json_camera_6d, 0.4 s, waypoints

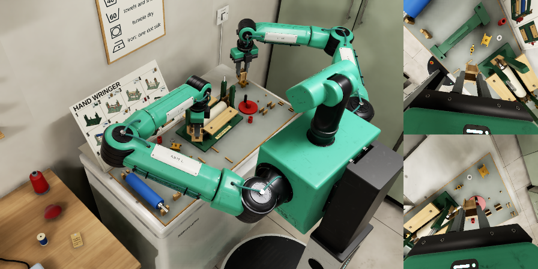R 178 -280 1728, -2 67 74, 92 -27 27, 28. L -17 -17 1477, -2 67 74, 2 -74 67, 28. Camera 1267, 2 -68 -74
{"right": {"position": [0.178, -0.280, 1.728], "rotation": [-0.385, -0.686, 0.617, 0.923, -0.274, 0.271], "gripper": 0.028}, "left": {"position": [-0.017, -0.017, 1.477], "rotation": [-1.000, -0.030, 0.000, 0.022, -0.743, 0.669], "gripper": 0.028}}

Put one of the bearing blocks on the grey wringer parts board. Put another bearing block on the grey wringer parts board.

{"right": {"position": [0.194, -0.252, 1.794], "rotation": [-0.166, -0.727, 0.667, 0.986, -0.112, 0.123], "gripper": 0.000}, "left": {"position": [-0.013, 0.043, 1.502], "rotation": [-0.962, 0.192, -0.195, -0.273, -0.716, 0.642], "gripper": 0.000}}
